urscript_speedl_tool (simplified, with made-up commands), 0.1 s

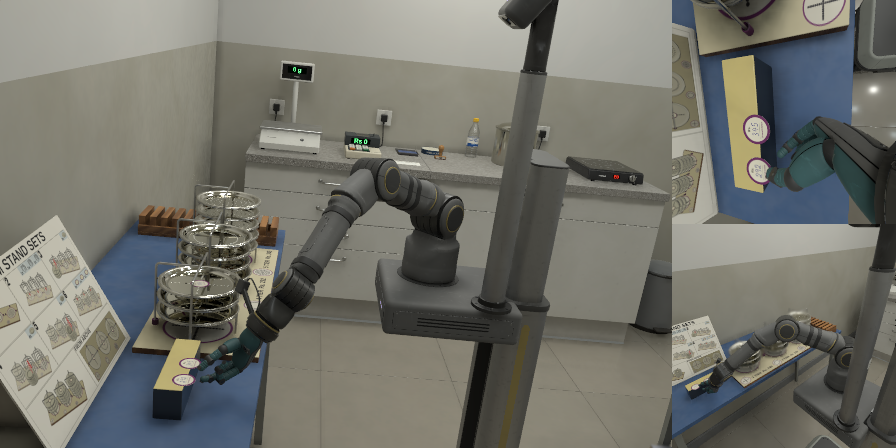R -174 625 1081, -78 28 -56, 9 94 33, 9, tips 13 24 104, 13 55 105, 5 36 63. Base. Camera 1511, 3 29 96, 99 -10 0

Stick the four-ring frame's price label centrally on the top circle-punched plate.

speedl(in_tool([0.027, 0.003, 0.044, 0.00, 0.00, 0.00]), a=5)
rq_move(227)
set_thumb([0.000, 0.000, 0.000])
set_index([0.000, 0.000, 0.000])
set_middle([0.000, 0.000, 0.000])
set_base([0.000, 0.000, 0.00])
